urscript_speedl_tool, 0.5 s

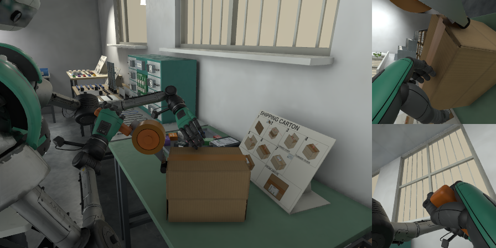R -259 233 847, -2 -5 100, 42 -91 -3, 0, tips 41 70 99, 20 36 78, 6 35 77, -7 27 75, -18 28 75. L 42 367 894, 59 81 -6, 1 7 100, 72, tips 15 -3 124, 21 -90 125, 4 -90 125, -12 -91 121, -27 -90 109. Base. Camera 574, 0 31 95, 100 -1 0

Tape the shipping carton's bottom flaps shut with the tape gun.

speedl(in_tool([-0.006, 0.001, 0.000, 0.00, 0.00, 0.00]), a=5) # right
rq_move(255) # right
set_thumb([0.000, 0.000, 0.000]) # right
set_index([0.000, 0.000, 0.000]) # right
set_middle([0.000, 0.000, 0.000]) # right
set_ring([0.000, 0.000, 0.000]) # right
set_little([0.000, 0.000, 0.000]) # right
speedl(in_tool([0.000, 0.000, 0.000, 0.00, 0.00, 0.00]), a=5) # left
rq_move(74) # left
set_thumb([0.000, 0.000, 0.000]) # left
set_index([0.000, 0.000, 0.000]) # left
set_middle([0.000, 0.000, 0.000]) # left
set_ring([0.000, 0.000, 0.000]) # left
set_little([0.000, 0.000, 0.000]) # left
set_base([0.000, 0.000, 0.000])
